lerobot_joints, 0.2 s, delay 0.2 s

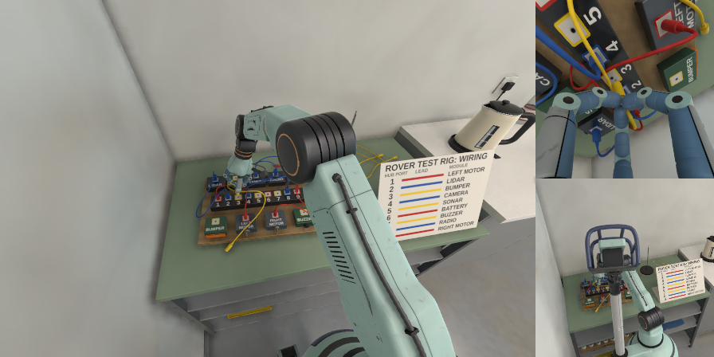R joints -14 48 68 18 64 -111, 569 223 956, -14 28 -95, -42 85 31, 3, tips 0 -13 137, 8 0 132, -8 0 132. Torso joints 302. Base. Camera 49 196 1554, 67 -12 -73, -18 -98 0
{"j1.pos": -14.1, "j2.pos": 47.7, "j3.pos": 67.8, "j4.pos": 18.1, "j5.pos": 63.9, "j6.pos": -111.2, "grip.pos": 2, "thumb_x.pos": 0.0, "thumb_y.pos": -13.0, "thumb_z.pos": 137.2, "index_x.pos": 8.0, "index_y.pos": 0.4, "index_z.pos": 132.1, "middle_x.pos": -8.2, "middle_y.pos": 0.1, "middle_z.pos": 132.4, "t1.pos": 301.7, "forward.pos": 0.0, "left.pos": 0.0, "turn_left.pos": 0.0}

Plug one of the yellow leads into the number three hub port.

{"j1.pos": -14.1, "j2.pos": 47.9, "j3.pos": 68.4, "j4.pos": 17.9, "j5.pos": 62.1, "j6.pos": -111.1, "grip.pos": 0, "thumb_x.pos": 0.0, "thumb_y.pos": -15.3, "thumb_z.pos": 138.9, "index_x.pos": -1.0, "index_y.pos": -1.1, "index_z.pos": 125.9, "middle_x.pos": 0.6, "middle_y.pos": -1.3, "middle_z.pos": 126.1, "t1.pos": 301.7, "forward.pos": 0.0, "left.pos": 0.0, "turn_left.pos": 0.0}
